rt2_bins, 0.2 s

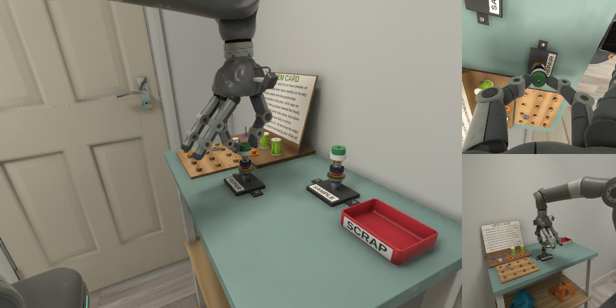R 547 122 113, 0 0 -100, -100 -7 0, 25, tips 0 -25 176, 30 125 157, 0 23 178, -30 125 157. Base. Camera 293 -341 300, 40 84 -38, 89 -46 -8

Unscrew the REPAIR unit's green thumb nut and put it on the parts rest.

0 128 128 128 128 128 128 244 128 126 127 128 127 129 128 128 128 128 127 129 128 128 128
